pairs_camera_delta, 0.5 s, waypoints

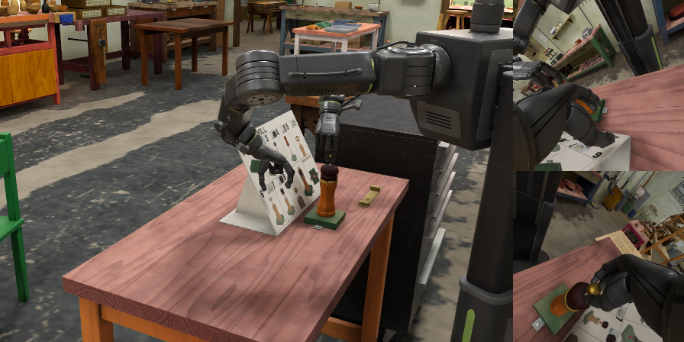R 205 -42 1575, -4 94 35, -16 34 -93, 17, tips 13 23 105, 20 53 105, 5 52 106, -8 35 47, -18 35 43. L 51 37 1477, 8 95 31, -98 14 -17, 50, tips 12 -8 105, 20 -70 105, 5 -71 105, -8 -34 56, -18 -33 51. Base. Camera 690, 4 -94 -34

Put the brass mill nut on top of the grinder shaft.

R: position x=+0 y=+10 z=+5 rotation rx=-0.4 ry=+0.0 rz=+0.0 grip=-15 thumb thumb_x=+1 thumb_y=+16 thumb_z=-5 index index_x=-1 index_y=-7 index_z=-2 middle middle_x=+0 middle_y=-10 middle_z=-5 ring ring_x=+0 ring_y=+1 ring_z=-1 little little_x=+0 little_y=+0 little_z=+0 | L: position x=+0 y=+0 z=+0 grip=+1 thumb thumb_x=+0 thumb_y=+0 thumb_z=+0 index index_x=+0 index_y=+1 index_z=+0 middle middle_x=+0 middle_y=+0 middle_z=+0 ring ring_x=+0 ring_y=+0 ring_z=+0 little little_x=+0 little_y=+0 little_z=+0 | base forward=+0 left=+0 turn_left=+0.0
